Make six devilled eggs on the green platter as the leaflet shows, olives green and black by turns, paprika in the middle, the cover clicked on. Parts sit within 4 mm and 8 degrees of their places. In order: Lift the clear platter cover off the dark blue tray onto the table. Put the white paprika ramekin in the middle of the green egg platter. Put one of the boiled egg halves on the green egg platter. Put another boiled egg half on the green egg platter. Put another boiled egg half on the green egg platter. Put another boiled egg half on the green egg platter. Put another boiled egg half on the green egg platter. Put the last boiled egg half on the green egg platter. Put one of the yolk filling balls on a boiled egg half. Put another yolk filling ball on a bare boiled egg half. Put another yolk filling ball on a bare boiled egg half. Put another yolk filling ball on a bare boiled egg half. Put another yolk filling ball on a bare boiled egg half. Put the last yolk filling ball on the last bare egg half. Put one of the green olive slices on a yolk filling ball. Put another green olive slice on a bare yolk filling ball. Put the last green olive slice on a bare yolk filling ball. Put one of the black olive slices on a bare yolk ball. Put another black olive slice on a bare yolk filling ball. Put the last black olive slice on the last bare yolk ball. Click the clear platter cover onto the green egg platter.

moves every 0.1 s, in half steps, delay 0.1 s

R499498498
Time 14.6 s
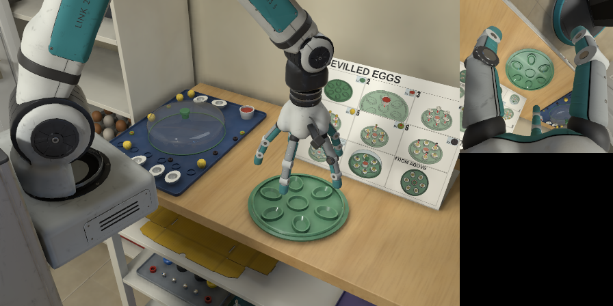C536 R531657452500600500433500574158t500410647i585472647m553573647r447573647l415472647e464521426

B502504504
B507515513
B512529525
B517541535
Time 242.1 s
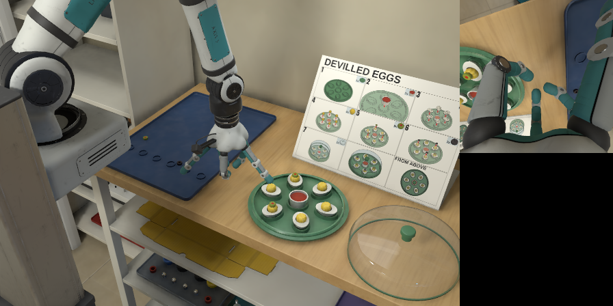C536 R490700506501600500523500597026t500479633i613464629m512517632r488517633l389464631e463541485

R420498579501512502500
R421498578501512502500
R420498576501510502500
R419498577501510502500
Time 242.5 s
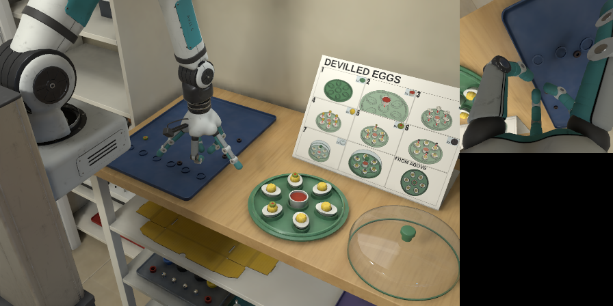C536 R473700523500600499532501595026t500479633i613464629m512517632r488517633l389464631e453541498

R420498579501512502500
R423500579501512502500
R421500578501512502500
R421498578503512500500
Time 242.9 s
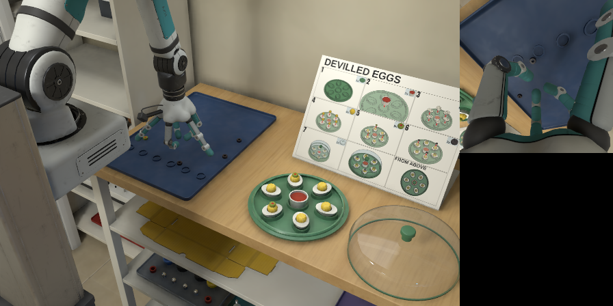C536 R456700541500600499540501592026t500479633i613464629m512517632r488517633l389464631e440542508

R421500578503510500500
R421502578501510502500
R423506576501510502500
R425512572501506502500
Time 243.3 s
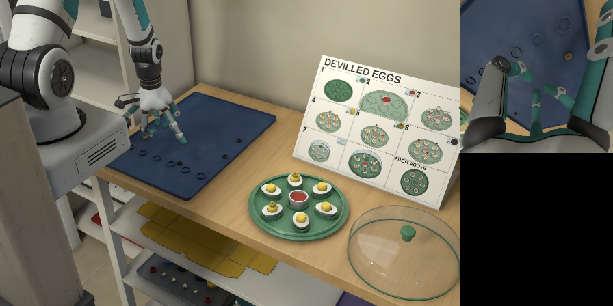C536 R438701559501600500547500588026t500479633i613464629m512517632r488517633l389464631e428545516

R441522554
R462526536501502502500
R484516516
hold
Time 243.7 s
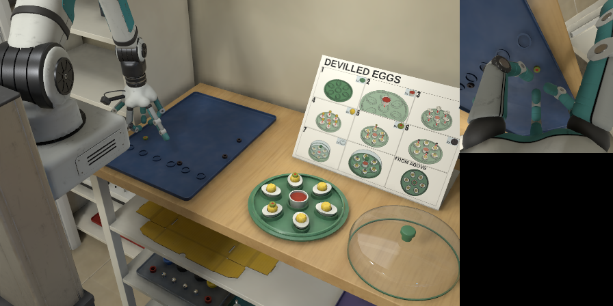C536 R427706570500600499550500587026t500479633i613464629m512517632r488517633l389464631e420552523

hold
R500498497
hold
hold
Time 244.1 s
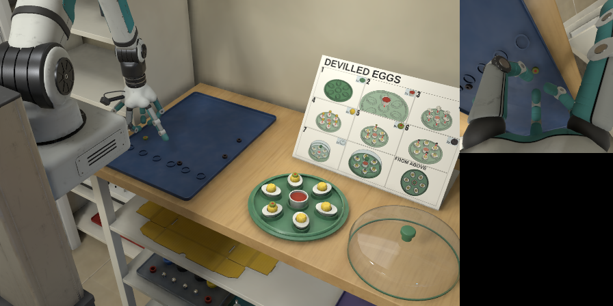C536 R427706570500600500550500587026t500479633i613464629m512517632r488517633l389464631e419552524

hold
R503498497
hold
R502498496
hold
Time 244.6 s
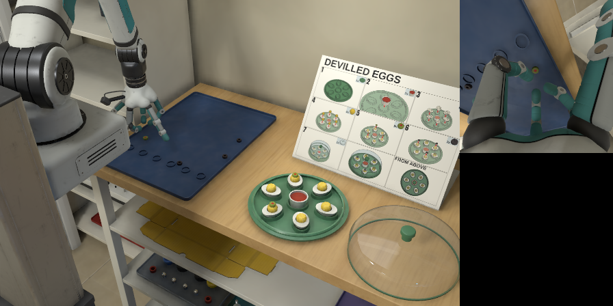C536 R427706570500600500550500587026t500479633i613464629m512517632r488517633l389464631e420552524

hold
R500524497
R501550494
R501554494
R500542497
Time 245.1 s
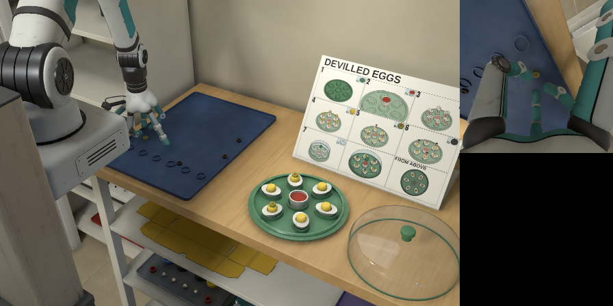C536 R427711570500600500550500587026t500479633i613464629m512517632r488517633l389464631e420557526

R500522497
hold
hold
Rt500501500m499499500r501499500
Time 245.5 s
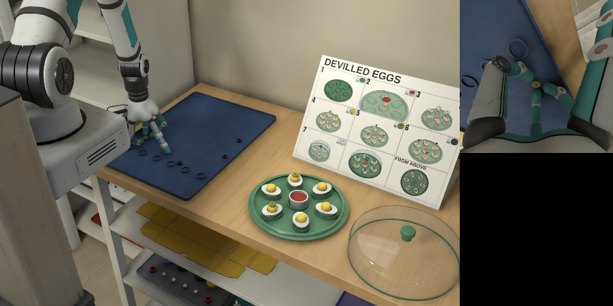C536 R427717570500600500550500587025t500479632i613464629m512517632r488517632l389464631e420561529

Rt500505500m498496500r503496500
hold
Rm497496500
Rt500504500m497497500r503496500
Rt500504500m497497500
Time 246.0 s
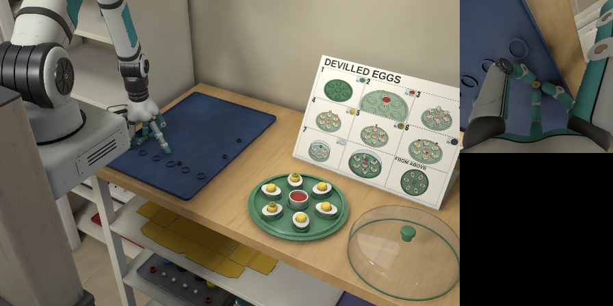C536 R427717570500600500550500587017t500484632i613464629m510513632r490514632l389464631e420561529

Rt500504500m497496500r503496500
Rt500500499m500499500r501500500
Rt500500499i497501503m500500499r501500499l500500499
Ri496501503l501500501
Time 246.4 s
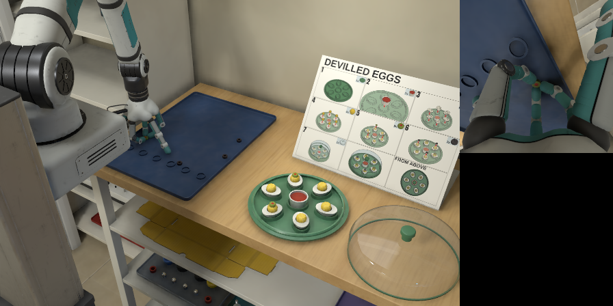C536 R427717570500600500550500587013t500486633i613464629m508511633r491512633l389464631e420561529

Ri496501504r500500499
Ri496501504
Rl501500500
R500496497i499500501
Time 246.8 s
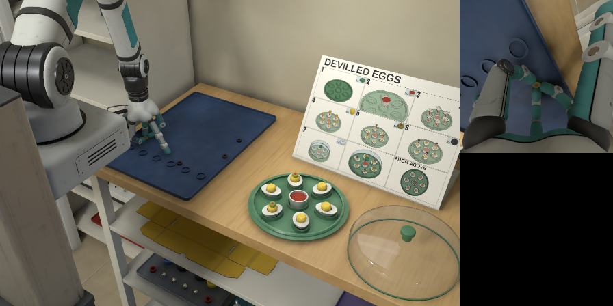C536 R427717570500600500550500587013t500486632i609465633m509512632r491512632l390464632e420561529

R500482497
R505462493l503501503
R525444477i501500499
R549438462500504500500
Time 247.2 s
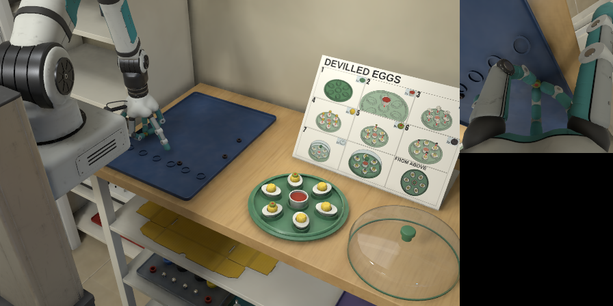C536 R428712569500600500550500587013t500486632i608465634m509512632r491512632l392464633e420558527

R569448449500508500500l500501500
R580464440500508500500l498500498
R586476435500510500500r500499500
R588482433500514500500
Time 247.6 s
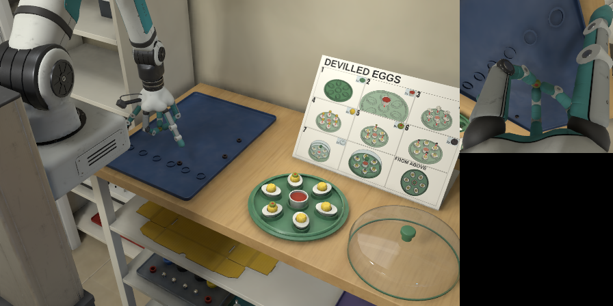C536 R443702557500600501554500584013t500486632i606466635m509512632r491512632l395466636e429547518

R588488433499516498500
R586490435499516498500
R588494433499516498500
R589496435499516498500r501500500
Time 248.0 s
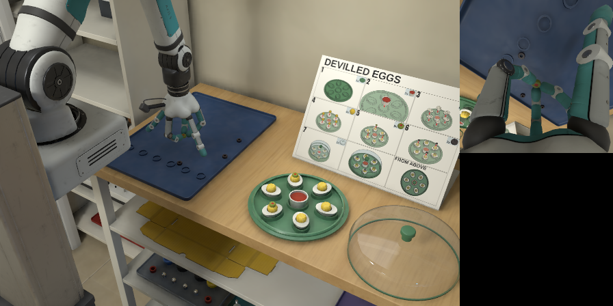C536 R460700545500600500563500578013t500486632i606466635m509512632r491512632l395466636e441543509

R588496433500514500500
R588498433500514500500
R588498433499516498500
R588498433499516498500
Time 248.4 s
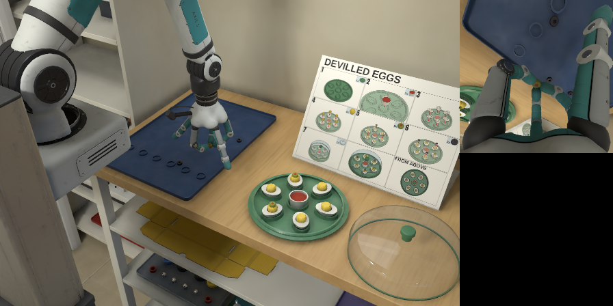C536 R481700529499600501572500569013t500486632i606466635m509512632r491512632l395466636e453543500

R588498433499516498500
R589500435499516498500
R588500433499516498500
R588498433500516500500
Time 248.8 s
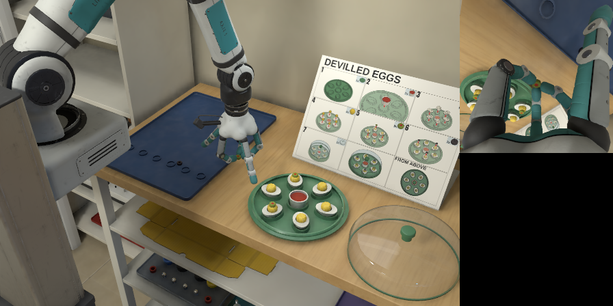C536 R501700514500600500580500560013t500486632i606466635m509512632r491512632l395466636e463545490

R587498436500514500500
R586498435499514498500r500499499
R586498435499516498500
R586498435499516498500
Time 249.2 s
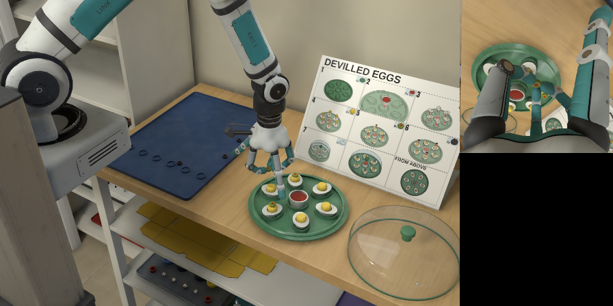C536 R520699500500600500586500551013t500486632i606466635m509512632r491512632l395466636e472548480

R586500435499514498500
R586502435499512498500
R586504437499510498500
R581510438500508500500
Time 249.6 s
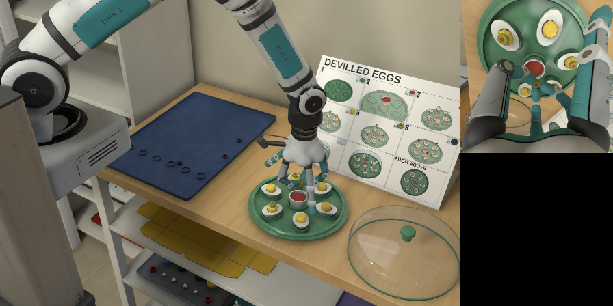C536 R539700485500600500591500541013t500486632i606466635m509512632r491512632l395466636e480554471

R562518452
R540524467500502497500
R519514485
Rm500499500
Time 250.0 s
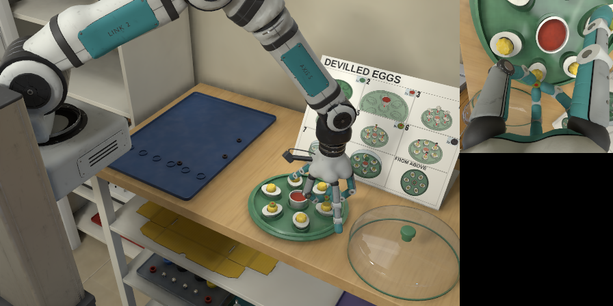C536 R552705476499600500592500539013t500486632i606466635m509512632r491512632l395466636e487563465

hold
hold
hold
hold
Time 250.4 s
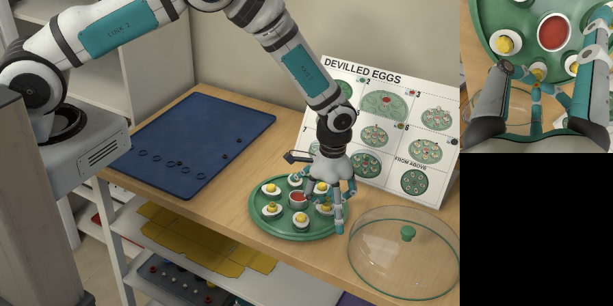C536 R552704476500600500592500539013t500486632i606466635m509512632r491512632l395466636e487564464

R496498501
hold
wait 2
R497512500r500500501
R497522503i502499498l497499497
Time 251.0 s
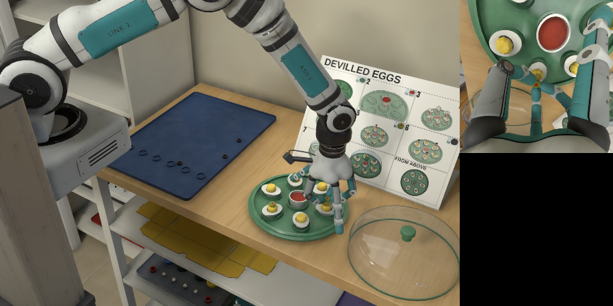C536 R552705476500600500592500539013t500486632i606466635m509512632r491512632l395466636e487564464

R497516503i501500499r501500500l499500499
R497504500t500499500i501500500m500501500r500500499l499500500
Ri501500499m501501500
Rt500498500r499501499
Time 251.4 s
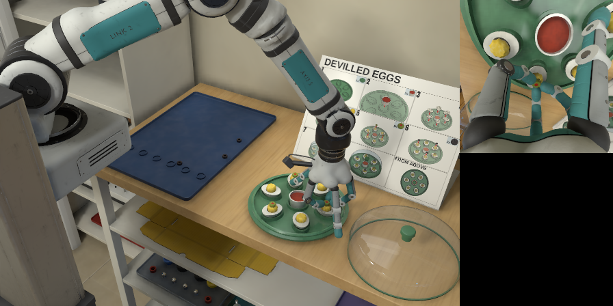C536 R552708477500600500592500539013t500485632i605466637m509512632r491512632l397467638e488566465

Rm501501500r499502500
Rt500497500i499500501m502503500r497503500
Rt500495500i503499497m503504500r497504501l496498497
Ri505498496l494498495
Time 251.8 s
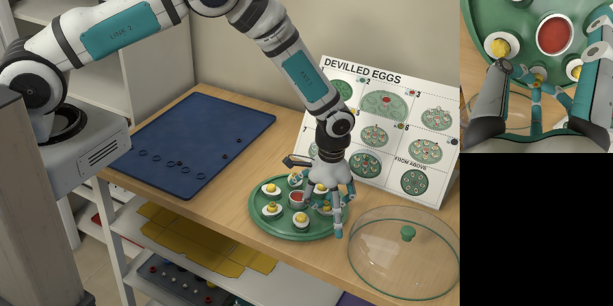C536 R551708477500600500592500539017t500484632i606466635m510513632r490513632l395466636e488566465

Ri506498495l494498495
Ri505498496l495498496
hold
hold
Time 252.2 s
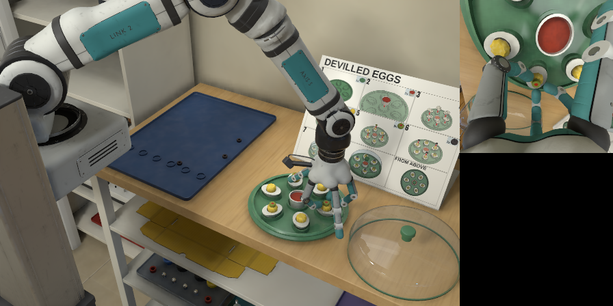C536 R551708477500600500592500539026t500479632i612464630m512517632r488517633l389464631e488566465

R492478506i501500499l498499498
R481458515500498500500
R458458540500490500500
R434474562500482500500l499500499
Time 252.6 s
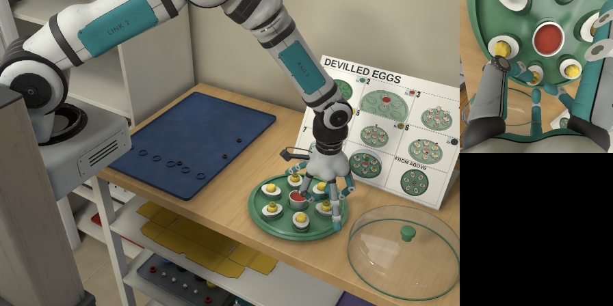C536 R549703479500600500592500540026t500479632i612464630m512517632r487517633l388463630e486562466

R423486576500472500500
R421492578500466500500
R421494578500464500500
R420496576501462502500
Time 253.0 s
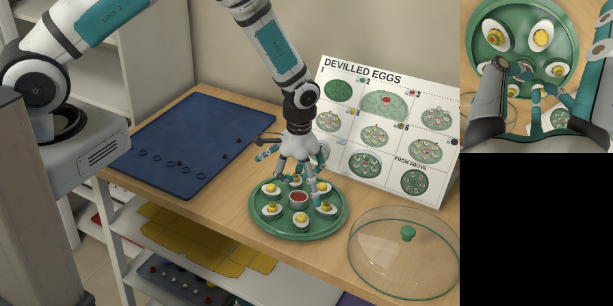C536 R533700496501600500581500559026t500479632i613464629m513517632r487517633l387463629e479554475

R420498576501462502500
R423500576500462500500
R423498576500462500500
R420498576501462502500
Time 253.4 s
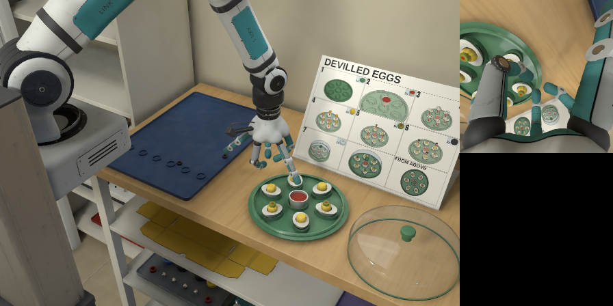C536 R516700513501600500560500580026t500479632i613464629m513517632r487517633l387463629e471550485

R420500576501464502500
R423502576501464502500
R424506575500468500500
R426512571500472500500
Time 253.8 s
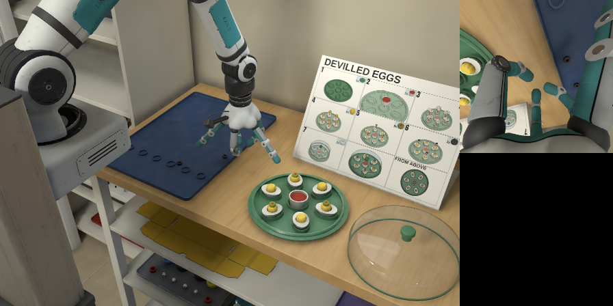C536 R499700531500600500536500593026t500479632i613464629m513517632r487517633l387463629e463549496

R444522554501482502500
R464526535
R483516514501498502500
R495504504
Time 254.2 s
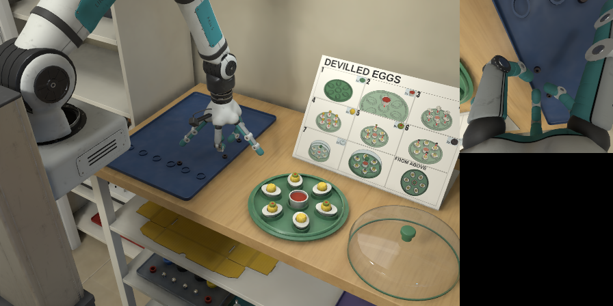C536 R488705542500600499526501597026t500479632i613464629m513517632r487517633l387463629e457552505

hold
hold
hold
R500498497
R502498496
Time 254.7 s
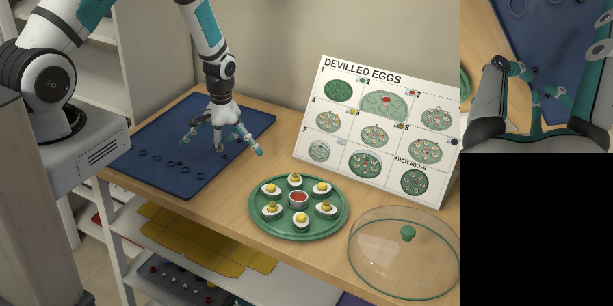C536 R488706542500600500525500597026t500479632i613464629m513517632r487517633l387463629e457553506

hold
R502498496
hold
hold
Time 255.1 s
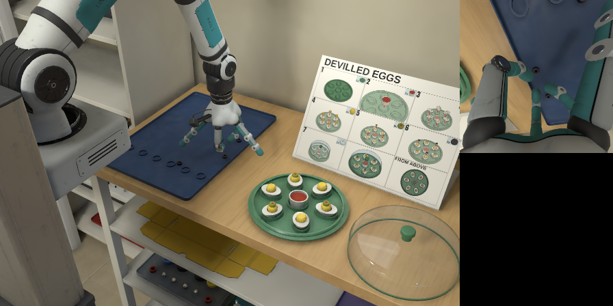C536 R489706542500600500525500597026t500479632i613464629m513517632r487517633l387463629e457553506

hold
R499526498
R499552498
R500556497
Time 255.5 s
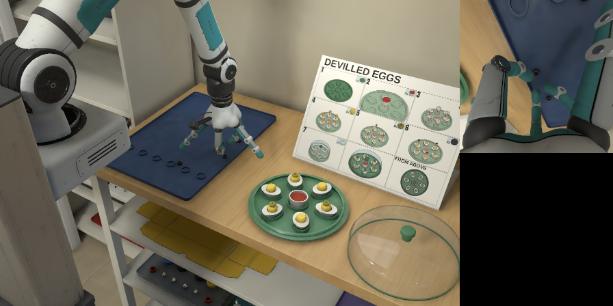C536 R488710541500600500525500597026t500479632i613464629m513517632r487517633l387463629e458554507

R502542499
R500522497
hold
Rt500501501m499500501r501500501
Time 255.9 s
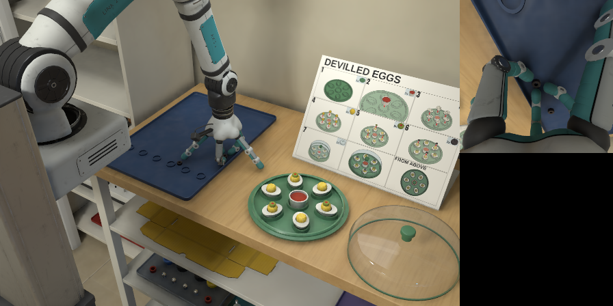C536 R489717542500600500525500597025t500479632i613464629m513516632r488516632l387463629e461562510

Rt500504501m497497501r503497501
hold
Rt500505500m497496500r503496500
Rt500505500m497496500r503496500
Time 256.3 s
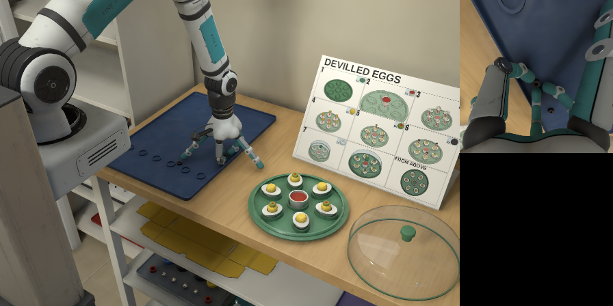C536 R489717542500600500525500597021t500482633i613464629m511515633r489515633l387463629e461562510

Rt500505500m497496500r503496500
Rt500505500m497496500r503496500
Rt500501500m499500500r500499500
Rt500501498i498500502m499499498r501499498l502501502
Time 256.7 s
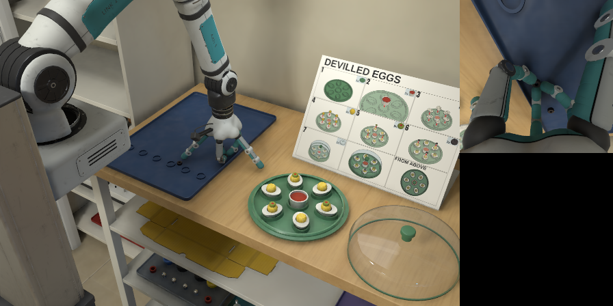C536 R489717542500600500525500597012t500487633i613464629m509512633r492512633l387463629e461561510

Ri496501503l504501503
Rt500501499i496501504m499499499r501499499l504501504
Rl505501504
Ri497501503l504501503
